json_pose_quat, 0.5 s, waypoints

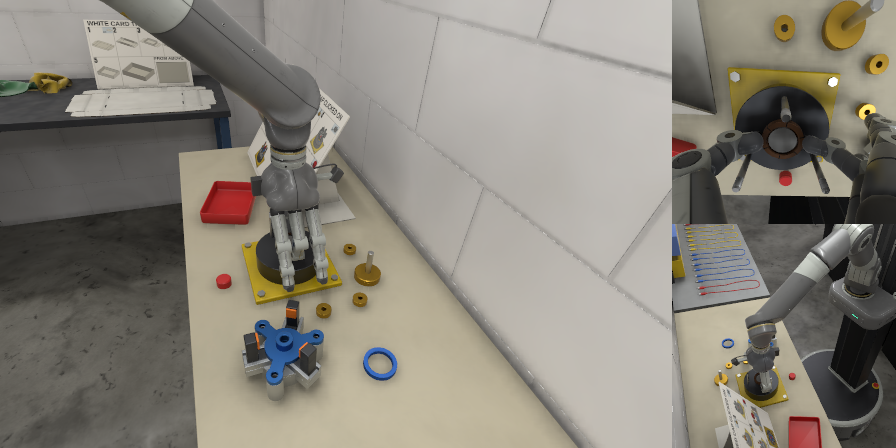R 642 74 64, -1 -2 -100, -33 -94 2, 47, tips 0 -38 159, 30 109 168, 0 33 160, -30 109 169. Camera 337 -386 523, 54 59 -60, 77 -64 7
{"arm": {"position": [0.642, 0.074, 0.064], "rotation": [0.009, 0.986, -0.169, -0.003], "gripper": 0.047, "thumb": [0.000, -0.038, 0.159], "index": [0.030, 0.109, 0.168], "middle": [0.000, 0.033, 0.160], "ring": [-0.030, 0.109, 0.169]}}

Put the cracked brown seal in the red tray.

{"arm": {"position": [0.641, 0.076, 0.118], "rotation": [0.008, 0.986, -0.169, -0.003], "gripper": 0.033, "thumb": [0.000, -0.034, 0.158], "index": [0.030, 0.104, 0.171], "middle": [0.000, 0.026, 0.158], "ring": [-0.030, 0.105, 0.171]}}
